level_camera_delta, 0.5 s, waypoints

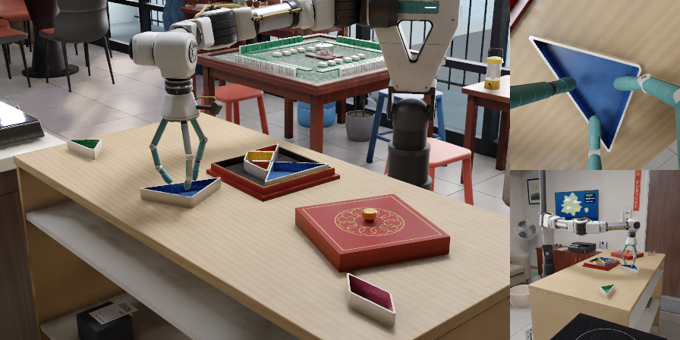R -169 605 1580, 0 100 0, -65 0 -76, 51, tips 0 -32 200, 27 16 200, -28 16 199. Base. Camera 652, 0 35 94, 100 1 0

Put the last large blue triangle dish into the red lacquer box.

R501522500500500500501t500500500i500500500m500500500 B500500500
